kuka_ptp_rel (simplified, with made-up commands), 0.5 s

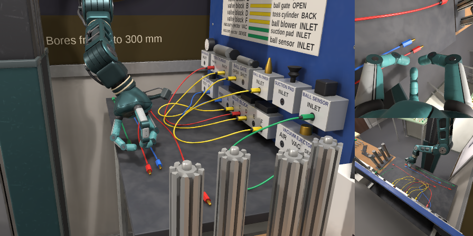R joints 92 -30 102 37 -73 25, 156 -190 41, 11 -56 -82, -77 -57 29, 21, tips 0 -19 136, 17 10 136, -17 10 136. Torso joints 841. Base. Camera 55 -895 375, 25 91 -34, 97 -26 1

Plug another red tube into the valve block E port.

PTP_REL {A1 -0.77, A2 7.59, A3 -11.66, A4 -0.70, A5 -1.03, A6 -4.37}
GRIP(19.0)
SET_thumb({thumb_x 0.0, thumb_y 1.7, thumb_z -0.2})
SET_index({index_x -2.2, index_y -1.2, index_z -0.8})
SET_middle({middle_x 1.9, middle_y -0.8, middle_z 0.1})
